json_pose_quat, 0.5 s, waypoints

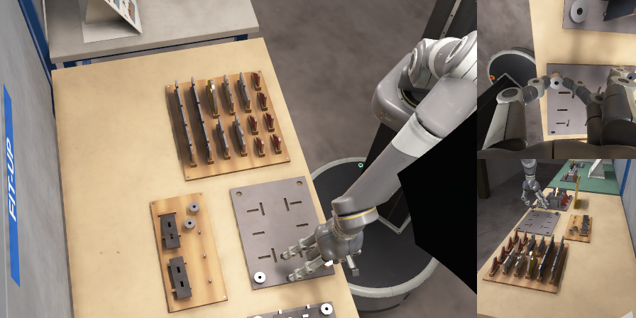R 513 61 49, 4 -3 -100, 80 -60 6, 20, tips 0 -23 175, 30 105 172, 0 21 178, -30 106 172. Base. Camera 1134 242 1477, -41 -33 -85, -66 75 3
{"arm": {"position": [0.513, 0.061, 0.049], "rotation": [0.025, 0.895, 0.444, 0.012], "gripper": 0.020, "thumb": [0.000, -0.023, 0.175], "index": [0.030, 0.105, 0.172], "middle": [0.000, 0.021, 0.178], "ring": [-0.030, 0.106, 0.172]}, "base": [0.000, 0.000, 0.000]}

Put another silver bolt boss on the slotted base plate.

{"arm": {"position": [0.514, 0.061, 0.042], "gripper": 0.005, "thumb": [0.000, 0.001, 0.165], "index": [0.030, 0.109, 0.169], "middle": [0.000, -0.017, 0.159], "ring": [-0.030, 0.109, 0.170]}}
